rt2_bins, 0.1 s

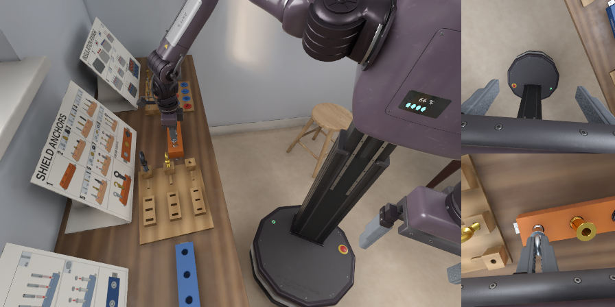R 61 -649 93, 0 0 -100, -87 -49 0, 7. L 375 -19 385, 0 0 -100, 0 -100 0, 110. Base. Camera 593 -226 730, -63 -22 -75, -39 92 5

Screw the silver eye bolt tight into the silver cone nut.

0 127 128 127 128 128 105 255 128 128 128 128 128 128 0 128 128 128
